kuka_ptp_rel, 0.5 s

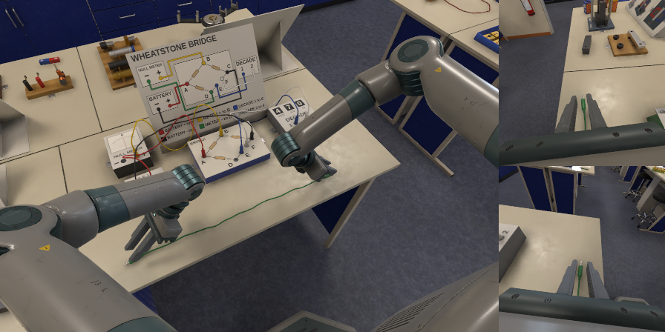R joints 86 17 -125 98 77 -99 -2, 539 -253 55, -2 -70 -71, -100 3 0, 24. L joints 83 34 -119 100 67 -102 -12, 549 375 56, -6 70 -71, 100 9 0, 24. Torso joints 834. Base. Camera 171 249 828, 51 -29 -81, -46 -89 3

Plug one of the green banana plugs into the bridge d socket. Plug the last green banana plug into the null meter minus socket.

R: PTP_REL {A1 -0.03, A2 0.07, A3 -0.01, A4 -0.02, A5 -0.05, A6 0.02, A7 -0.08}
L: PTP_REL {A1 0.00, A2 -0.05, A3 -0.02, A4 -0.15, A5 0.03, A6 0.06, A7 -0.12}
